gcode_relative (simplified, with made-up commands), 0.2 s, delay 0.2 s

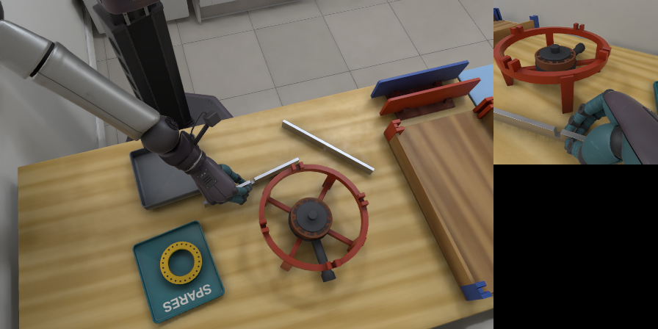R 539 -63 20, 12 55 -83, 98 -18 2, 2, tips 15 39 124, 24 56 125, 6 56 125, -10 43 56, -22 42 51. Camera 783 -243 807, -33 25 -91, 61 79 0

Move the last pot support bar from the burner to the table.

G91 G1 X0.0 Y0.2 Z1.6 A-6.7 B1.3 C0.0 S0.0
M100 (thumb) -2.0 -23.0 10.4
M100 (index) 2.5 10.8 4.9
M100 (middle) 0.9 10.5 6.0
